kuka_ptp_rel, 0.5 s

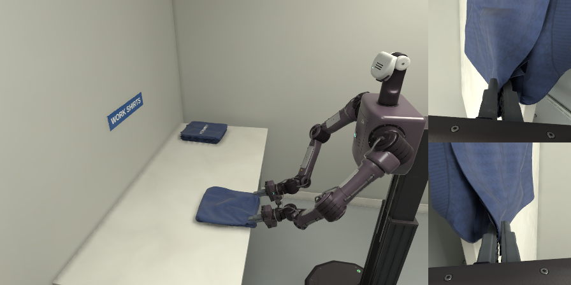R joints 41 23 -109 65 48 -42 -15, 583 -113 840, 93 0 -37, 37 0 93, 3. L joints 43 21 -113 64 47 -45 -12, 584 101 840, 93 1 -38, -38 0 -93, 4. Torso joints 867. Base. Camera 463 1267 1909, 22 -86 -47, -97 -23 -4

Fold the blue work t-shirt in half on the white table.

R: PTP_REL {A1 2.38, A2 3.76, A3 0.94, A4 8.08, A5 0.23, A6 -2.67, A7 -3.66}
R: GRIP(68.0)
L: PTP_REL {A1 2.68, A2 3.65, A3 0.52, A4 8.08, A5 0.98, A6 -2.72, A7 -3.66}
L: GRIP(64.8)
